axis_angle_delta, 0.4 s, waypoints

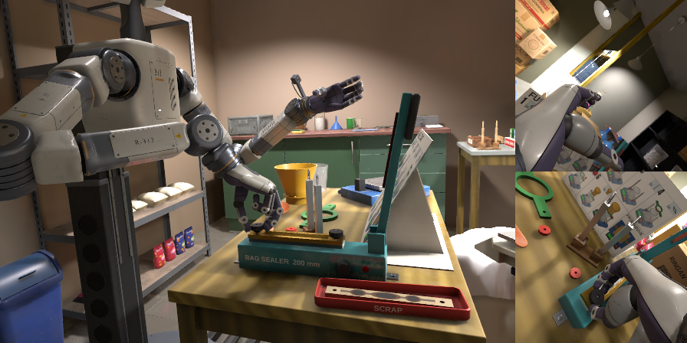R 429 -266 88, 0 0 -100, 95 32 0, 25, tips 14 24 124, 23 64 125, 6 63 125, -10 43 56, -22 42 50. L 607 51 380, 11 -99 12, -97 -14 -22, 96, tips 15 12 123, 21 -106 124, 4 -106 125, -13 -107 122, -28 -104 102. Base. Camera 572 -985 317, -19 97 -16, 98 18 -6

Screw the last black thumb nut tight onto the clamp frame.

right position: -0.9 -0.7 0.0; rotation: -0.55 -0.03 -0.83 0.3; gripper: 3.7; thumb: 0.0 -0.3 0.0; index: 0.0 0.8 0.0; middle: 0.0 0.9 0.0; ring: 0.0 -0.2 0.8; little: 0.0 -0.2 0.6
left position: 0.0 0.0 0.0
base: 0.0 0.0 0.0
